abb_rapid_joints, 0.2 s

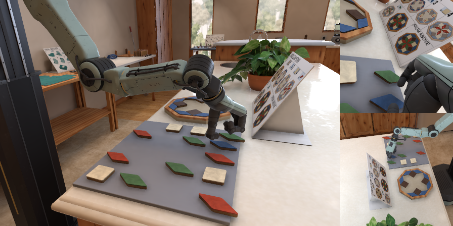R joints 15 31 70 30 -80 -55, 726 -51 959, 0 1 -100, 75 66 0, 25, tips 22 26 129, 23 87 131, 8 52 90, -13 49 80. Torso joints 772. Base. Camera 692 -722 1297, -20 91 -36, 98 20 -3
MoveAbsJ [14.5,31.3,70.0,30.5,-80.0,-55.1], vmax, fine, tool0;
g_MoveTo 24.9;
Set_thumb [22.3,25.7,129.1];
Set_index [22.7,86.9,130.7];
Set_middle [8.0,52.5,89.6];
Set_ring [-13.3,48.9,79.6];
Set_torso [772.0];
Set_base [0.0,0.0,0.0];

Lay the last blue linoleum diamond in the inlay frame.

MoveAbsJ [14.8,31.5,69.5,30.4,-79.8,-55.4], vmax, fine, tool0;
Set_thumb [22.4,26.1,129.1];
Set_index [22.8,86.5,130.7];
Set_middle [8.0,52.5,89.8];
Set_ring [-13.3,48.9,79.1];
